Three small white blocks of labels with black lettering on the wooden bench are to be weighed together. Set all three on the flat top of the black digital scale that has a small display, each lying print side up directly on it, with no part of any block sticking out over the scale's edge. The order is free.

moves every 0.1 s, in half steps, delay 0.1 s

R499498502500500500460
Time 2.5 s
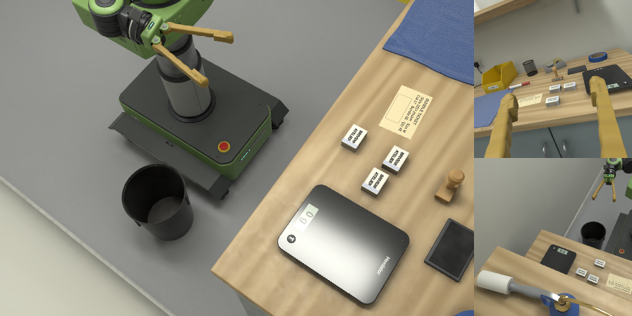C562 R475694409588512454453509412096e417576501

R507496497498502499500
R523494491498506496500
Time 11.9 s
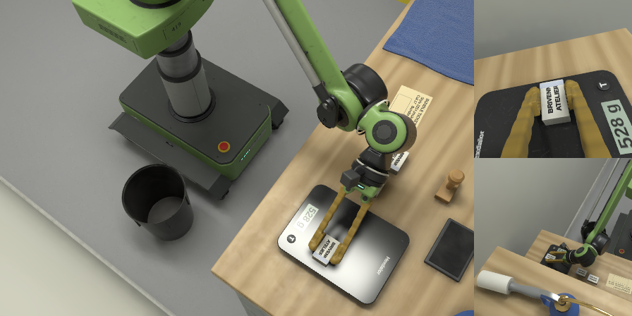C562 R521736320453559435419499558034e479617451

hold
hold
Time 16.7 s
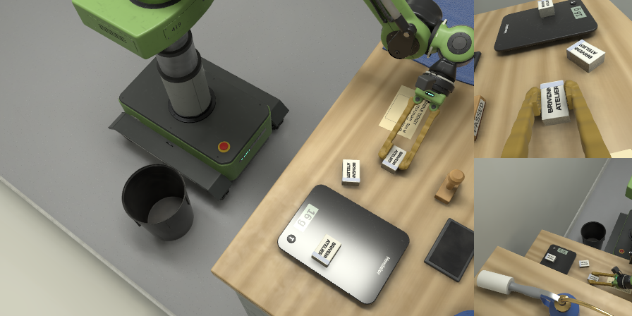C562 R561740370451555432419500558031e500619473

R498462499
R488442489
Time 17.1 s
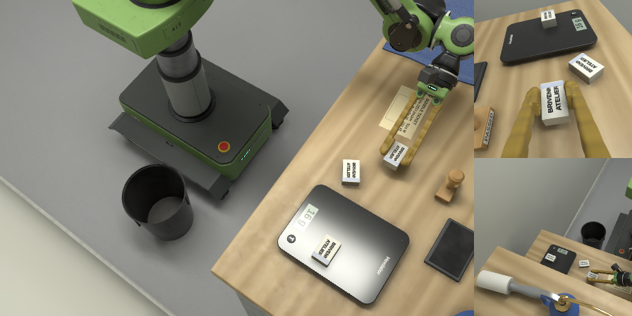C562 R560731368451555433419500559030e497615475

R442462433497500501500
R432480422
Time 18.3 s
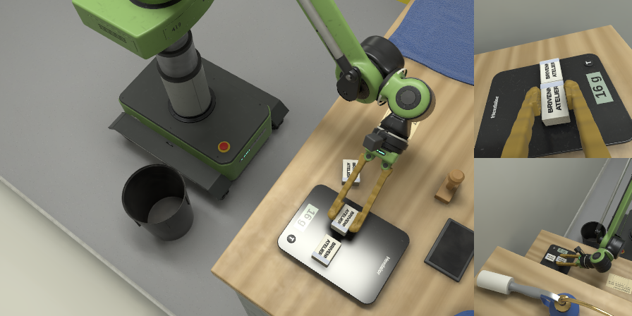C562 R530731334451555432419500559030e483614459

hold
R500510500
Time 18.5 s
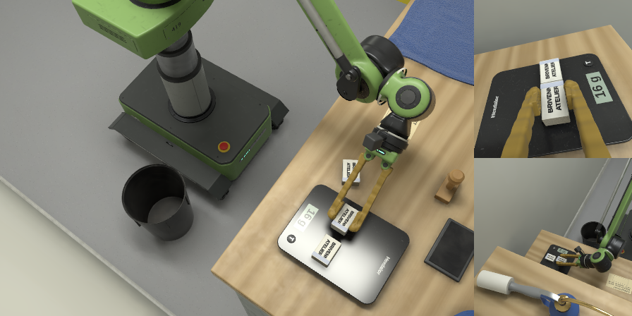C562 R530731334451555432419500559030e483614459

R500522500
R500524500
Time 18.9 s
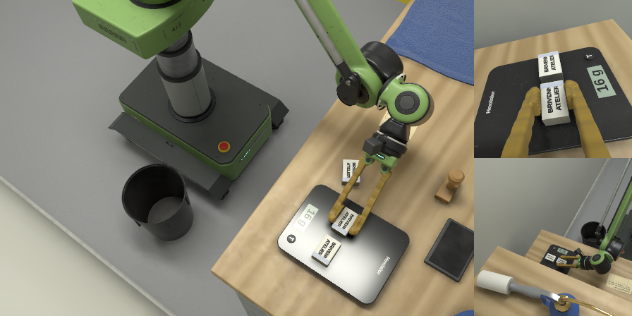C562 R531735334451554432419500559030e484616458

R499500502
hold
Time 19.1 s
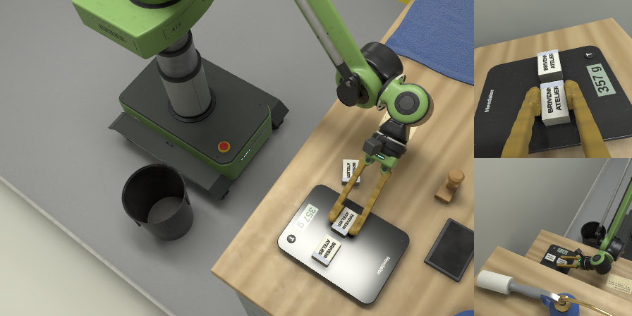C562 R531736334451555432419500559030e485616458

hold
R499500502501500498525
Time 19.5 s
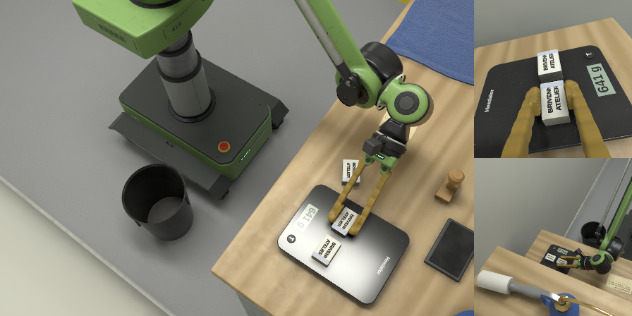C562 R531736334451555432419500559030e485616458

hold
hold
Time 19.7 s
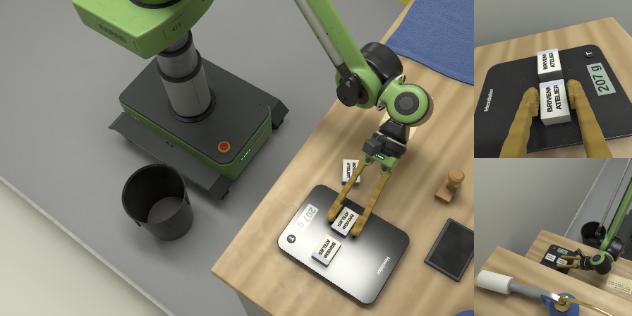C562 R531736334451555432419500559042e485616458

hold
hold
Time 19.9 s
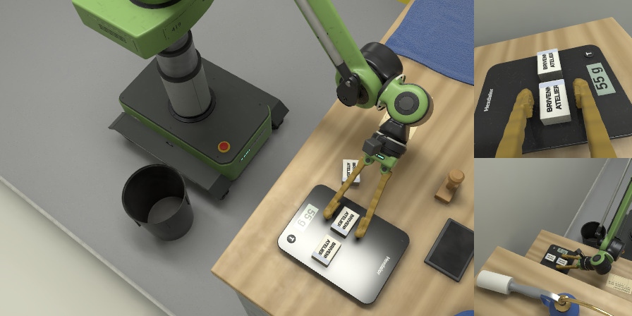C562 R531736334451555432419500559056e485616458

hold
R499488502
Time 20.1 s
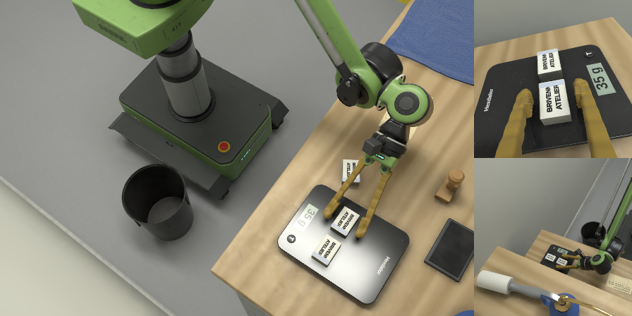C562 R531736334451555432419500559056e485616458

R502470504
R512456521
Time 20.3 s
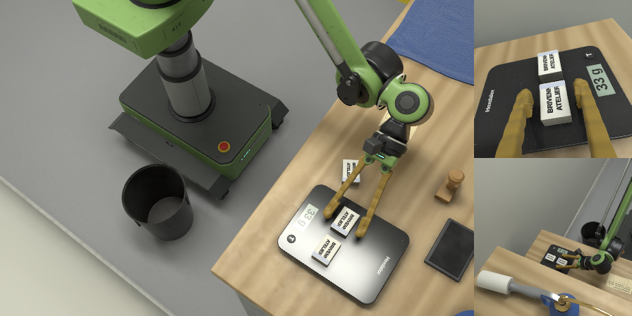C562 R531735334451555432419500559056e485616458

R529450542
R546460563
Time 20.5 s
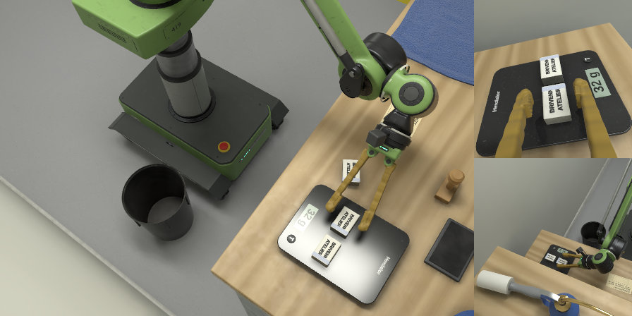C562 R533730337451555432419500559056e484613460

R558480578
R560498582
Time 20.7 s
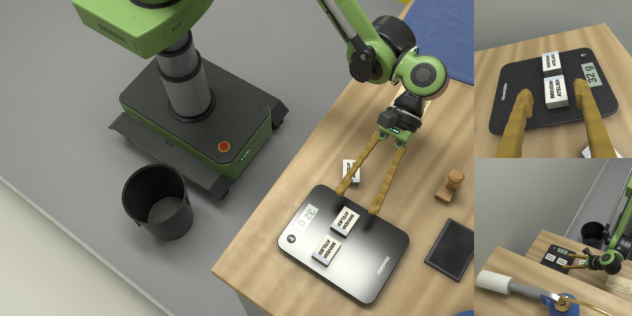C562 R539726345451555432419500559056e484611464

R558506578
R546508563
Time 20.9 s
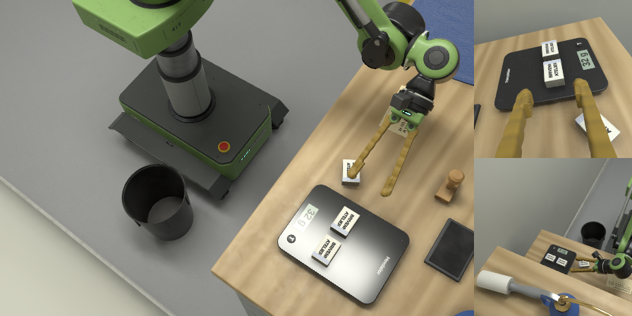C562 R545727353451555432419500558056e487610468

R532506546
R518502527
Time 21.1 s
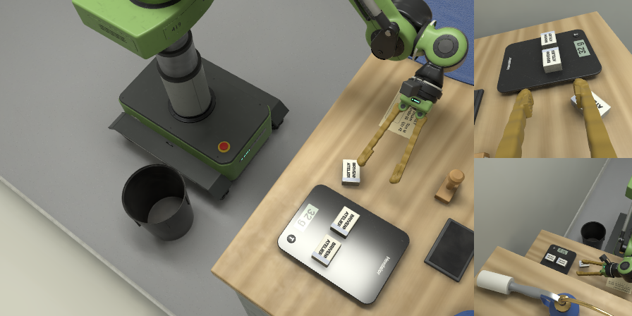C562 R550728360451554432419500558056e490611471

hold
hold
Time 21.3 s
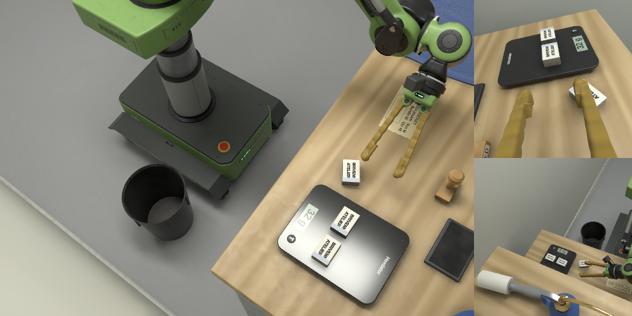C562 R552728362451554432419500558056e491611473

R498498499
hold
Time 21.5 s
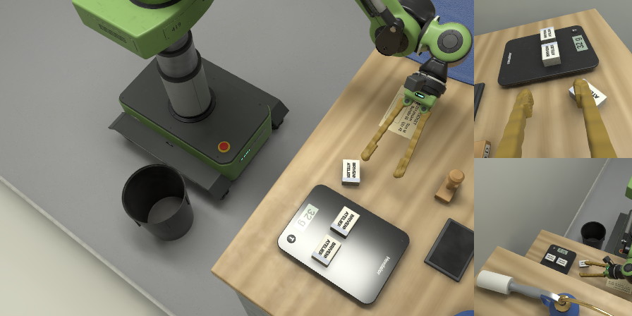C562 R552728362451555432419500559056e491611473

R495498504500498500500
R488498506500492500500
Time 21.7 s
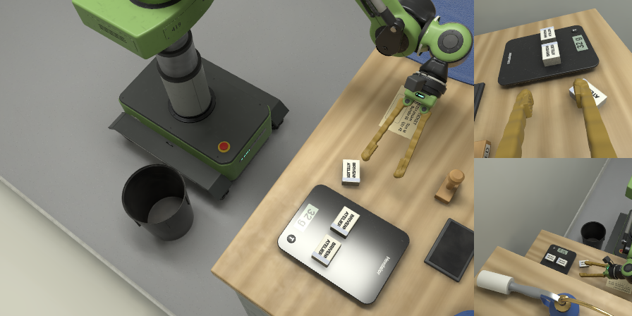C562 R552728362451555432419500559056e492611473

R482496509500486500500
R476496510501480498500
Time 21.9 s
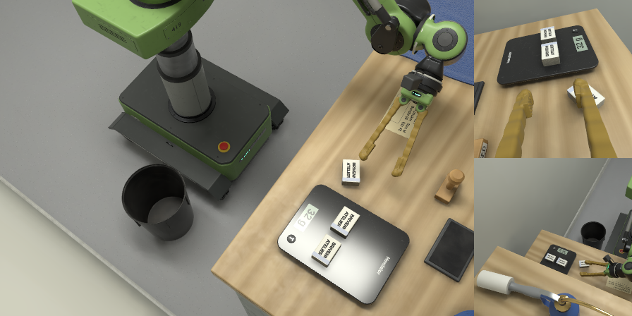C562 R550728363453555430417500555056e491610473

R475498512501474498500
R475498512501468498500
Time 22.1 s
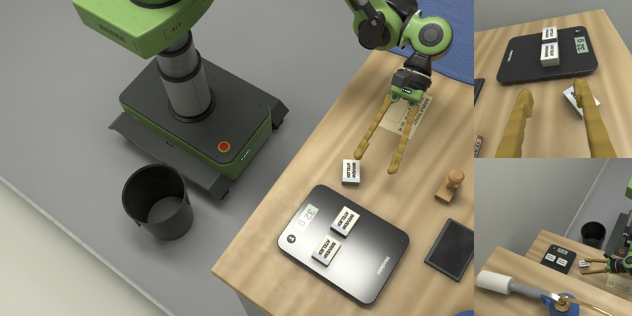C562 R548728364460555427412500548056e488607475

R477498513501466498500
R475496515503466499500
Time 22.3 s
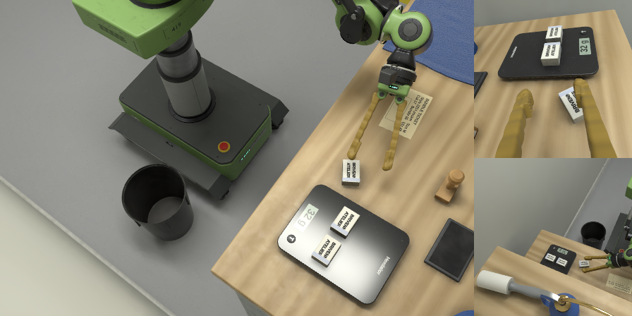C562 R545728365469555423407500537056e483603477

R475496515503468499500
R475496512501474498500
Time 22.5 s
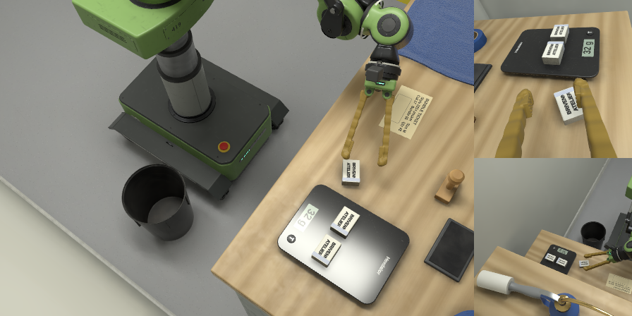C562 R543728366479556420403499525056e478599479

R479498510501480498500
R483498510500486500500
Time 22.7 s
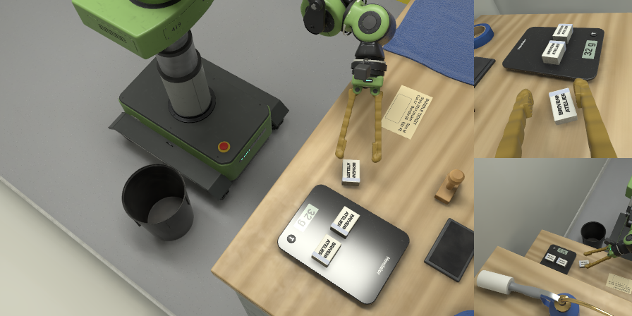C562 R541728367485556419402500518056e474595481

R487498508500490500500
hold
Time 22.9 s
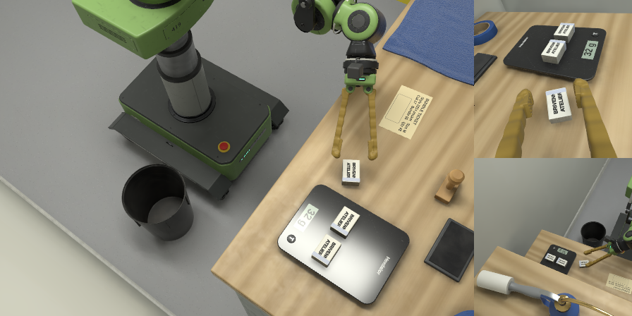C562 R539728369491556418401500511056e472594482

hold
hold
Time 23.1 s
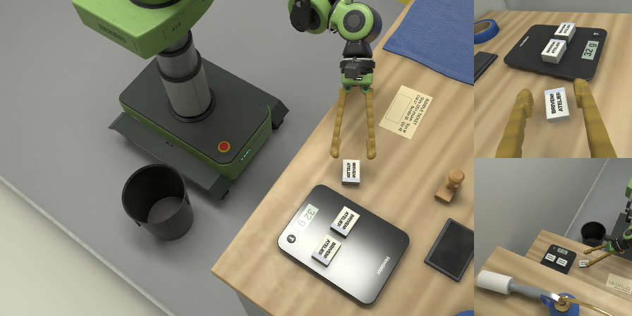C562 R538728369492557418400500510056e471593482

hold
R498508496
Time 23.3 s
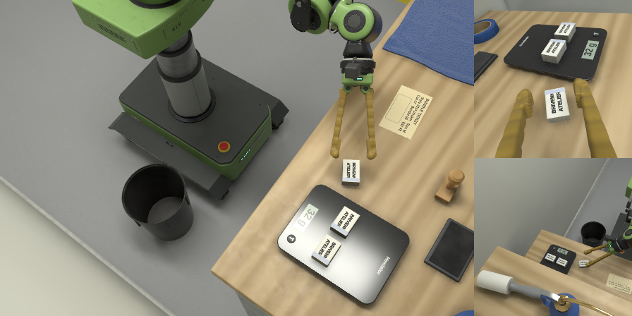C562 R538728369492557418400500510056e471593482

R497522491
R496534485
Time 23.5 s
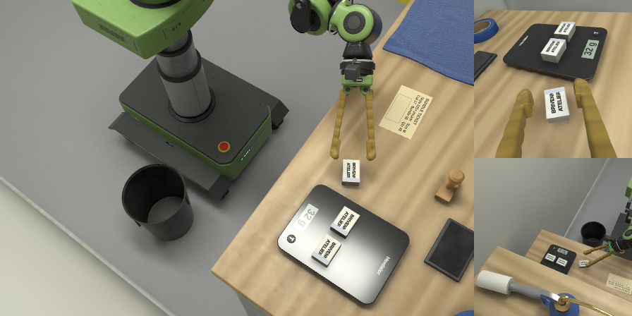C562 R538730368492557418400500510056e471594481

R496538485500502500500
R497532486
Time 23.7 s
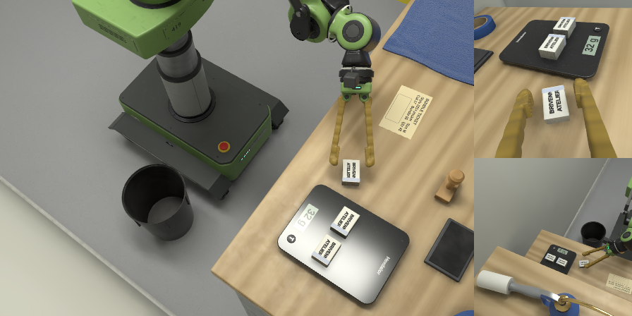C562 R538734366491557418401500510056e474596479

R498526492
R497518493
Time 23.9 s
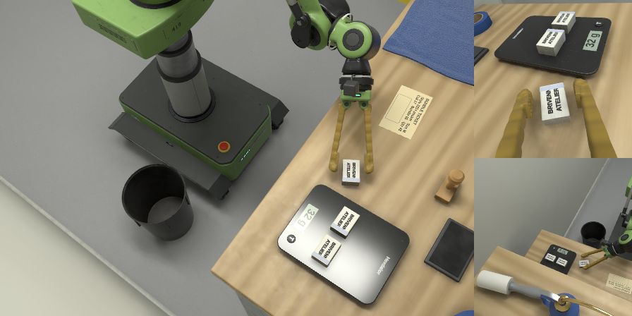C562 R538738365491557418401500511056e476599476

R498512496
R498506499
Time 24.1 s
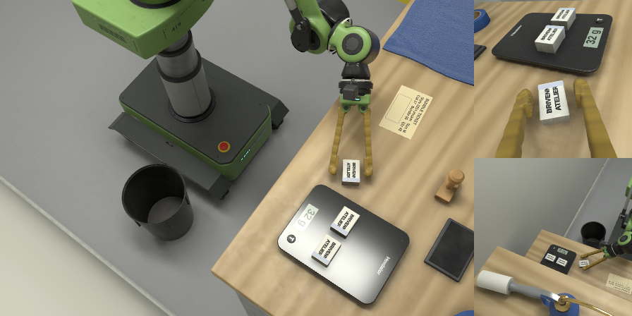C562 R538740364491557418401500511056e477600474

hold
hold
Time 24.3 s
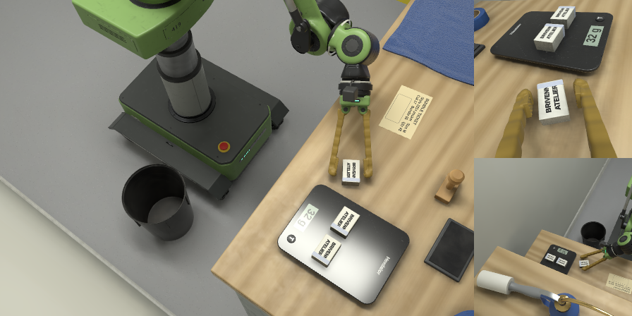C562 R538740364491557418401500511056e478601474

hold
R499498502500500500460
R500498500500500500460
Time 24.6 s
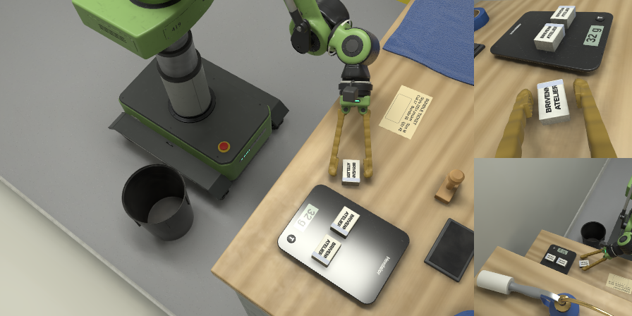C562 R538740364491557418401500511056e478601474

R498498499500500500460
R497496501500500500460
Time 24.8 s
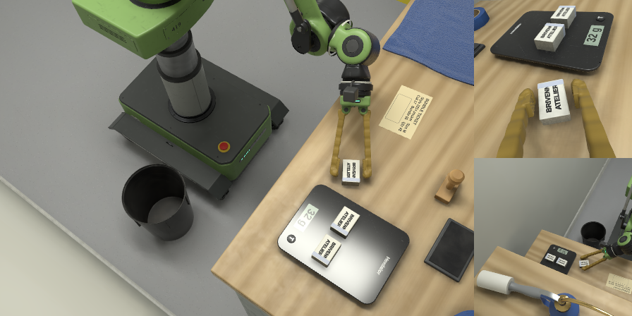C562 R538740364491557418401500511046e478601474

R499496502500500500460
R499498502500500500490
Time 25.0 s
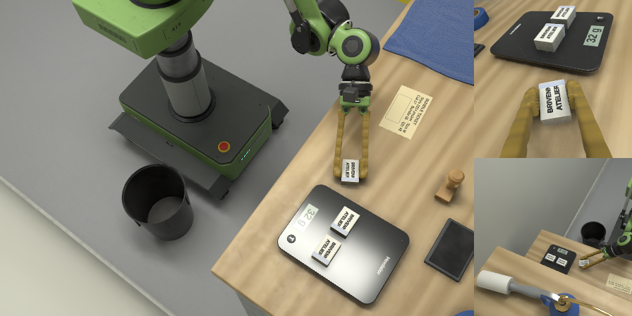C562 R538740364491557418401500511035e478601474

R499498502500500500490
R497498501500500500490
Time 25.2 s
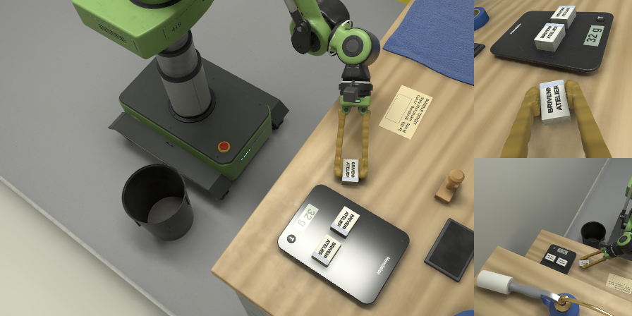C562 R538740364491557418401499511032e478601474

R497494501500500500490
R500480500500500500490
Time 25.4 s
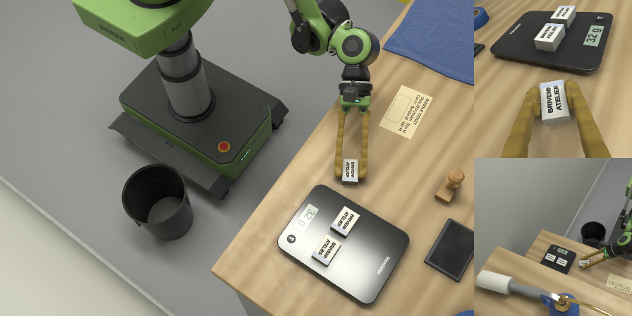C562 R538740364491557418401499511031e478601474

R499462497499500497490
R500442483499504497500
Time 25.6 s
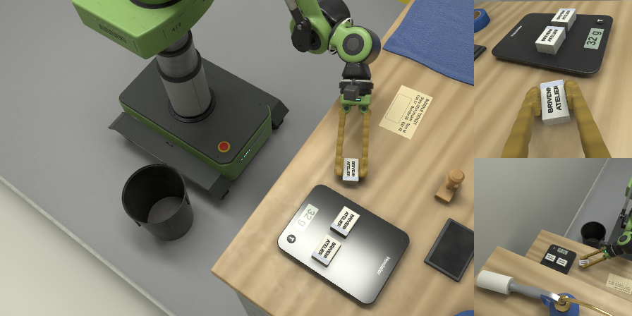C562 R538738364491557418401499511031e477600474

R500432461500510500500
R501446435499520502500
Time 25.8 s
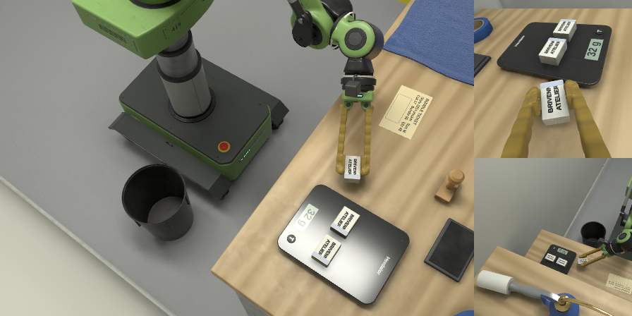C562 R538731361489558419401500513031e474597476

R503466415497530501500
R504484406497536501500
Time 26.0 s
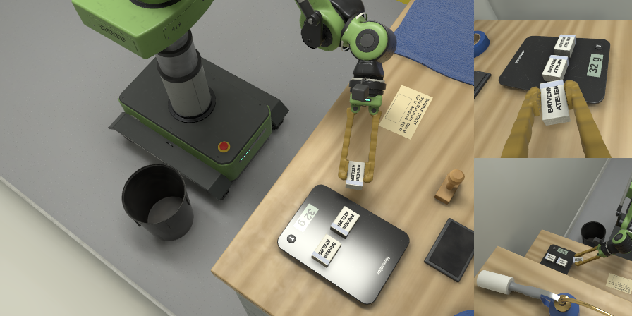C562 R538726353482558420402500522031e473597476

R502492409497538501500
R502498409497538501500
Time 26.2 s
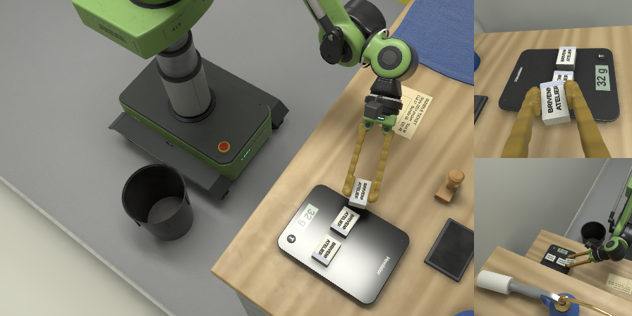C562 R539725345474558423405500532031e476602470

R504502406497534501500
R504510413500528500500
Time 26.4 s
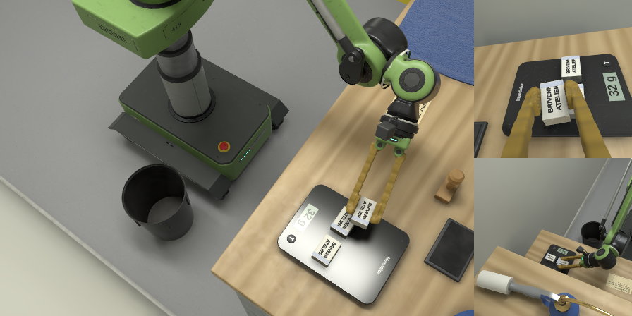C562 R540725332460557428413500549031e481609464

R502516426498518499500
R503522453497508501500
